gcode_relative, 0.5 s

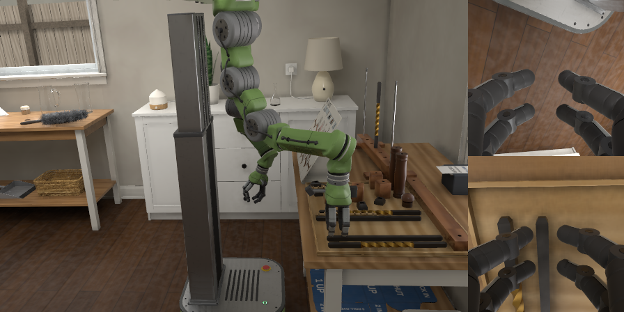R 376 -502 803, 0 1 -100, -1 100 1, 21, tips 18 -19 146, 18 18 147, -18 18 147, -18 -19 146. L 75 287 547, -36 -2 -93, -88 -33 34, 20, tips 18 18 146, 18 -18 146, -18 -18 146, -18 18 146. Base. Camera 211 -1610 1402, -10 94 -31, 99 9 -5

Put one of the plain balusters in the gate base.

T1 G91 G1 X0.1 Y2.5 Z-13.8 A-0.4 B-0.1 C0.0 S21.5
